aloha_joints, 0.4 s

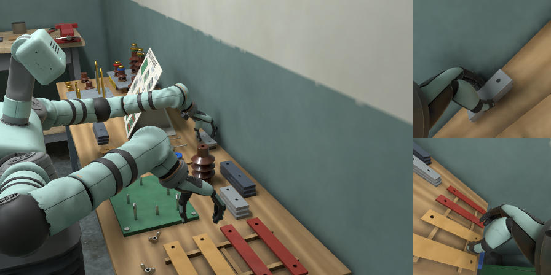R joints 120 121 -90 134 -125 82 -146, 450 -386 951, -1 0 -100, 97 -26 -1, 53, tips 13 7 105, 18 72 105, 3 72 105. L joints 75 52 -38 75 74 -83 56, 723 267 832, 2 -1 -100, -100 0 -2, 34, tips 13 -18 104, 18 -64 105, 3 -64 105. Torso joints 121. Base. Camera 169 -1143 1493, 34 85 -40, 93 -37 -2
[1.301, 0.915, -0.659, 1.317, 1.288, -1.444, 0.980, 0.42, 0.013, -0.018, 0.104, 0.018, -0.064, 0.105, 0.003, -0.064, 0.105, 2.087, 2.111, -1.579, 2.341, -2.175, 1.437, -2.542, 0.66, 0.013, 0.007, 0.105, 0.018, 0.072, 0.105, 0.003, 0.072, 0.105, 0.121, 0.000, 0.000, 0.000]

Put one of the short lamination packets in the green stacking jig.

[1.351, 0.952, -0.626, 1.367, 1.413, -1.521, 0.919, 0.23, 0.015, -0.042, 0.097, 0.017, -0.047, 0.101, 0.003, -0.056, 0.103, 2.087, 2.114, -1.579, 2.344, -2.174, 1.437, -2.542, 0.66, 0.013, 0.006, 0.105, 0.018, 0.073, 0.105, 0.003, 0.072, 0.105, 0.121, 0.000, 0.000, 0.000]
